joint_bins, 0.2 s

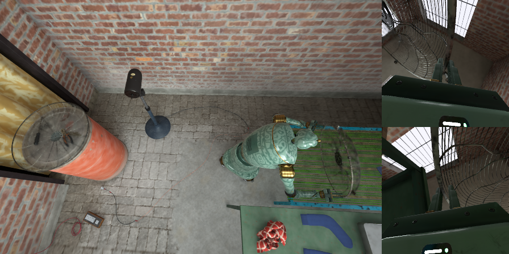R joints 52 28 -25 60 23 69 -14, 750 -378 678, 74 -4 67, -11 98 18, 16. L joints 45 34 -21 81 -2 58 0, 705 270 738, 61 -44 66, 42 89 20, 13. Torso joints 21. Base. Camera -528 -523 2359, -7 40 -91, 100 8 -4

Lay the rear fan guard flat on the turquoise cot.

128 128 128 128 128 128 128 0 128 128 128 128 128 128 128 0 128 128 128 128
